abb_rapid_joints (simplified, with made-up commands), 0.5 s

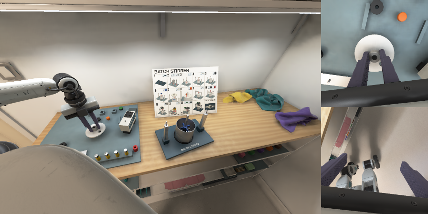R joints 117 62 -85 114 -65 110 -97, 360 -280 1129, 0 0 -100, -43 -90 0, 128. L joints 79 112 -88 116 -90 80 -108, 255 532 910, 1 0 -100, 92 -38 1, 25. Torso joints 375. Base. Head 33 40. Camera 141 47 1354, 64 42 -64, 54 -84 0
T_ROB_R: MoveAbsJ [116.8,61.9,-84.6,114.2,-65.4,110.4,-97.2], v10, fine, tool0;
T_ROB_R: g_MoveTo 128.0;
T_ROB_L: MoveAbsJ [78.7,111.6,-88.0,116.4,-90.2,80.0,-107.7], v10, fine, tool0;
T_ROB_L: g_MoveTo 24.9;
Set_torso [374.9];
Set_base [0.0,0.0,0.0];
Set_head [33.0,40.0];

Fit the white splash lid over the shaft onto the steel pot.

T_ROB_R: MoveAbsJ [116.8,61.8,-84.7,114.2,-65.4,110.4,-97.3], v10, fine, tool0;
T_ROB_L: MoveAbsJ [82.1,95.5,-71.6,121.8,-84.0,98.3,-93.7], v300, fine, tool0;
T_ROB_L: g_MoveTo 0.5;
